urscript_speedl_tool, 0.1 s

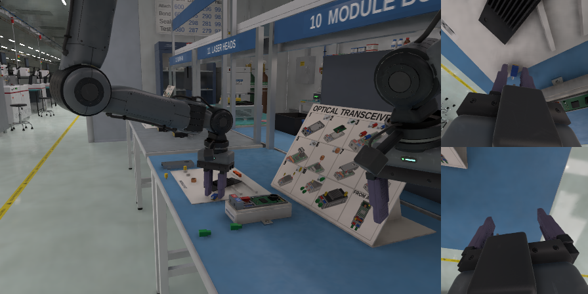R 275 195 413, 23 97 13, 62 -4 -78, 94. L -16 320 878, -3 100 2, 92 4 -38, 30. Base. Camera 341, 0 21 98, 100 0 0

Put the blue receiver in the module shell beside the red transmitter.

speedl(in_tool([0.000, 0.000, 0.000, 0.00, 0.00, 0.00]), a=5) # right
rq_move(0) # right
speedl(in_tool([0.000, 0.000, 0.000, 0.00, 0.00, 0.00]), a=5) # left
rq_move(255) # left
set_base([0.000, 0.000, 0.00])
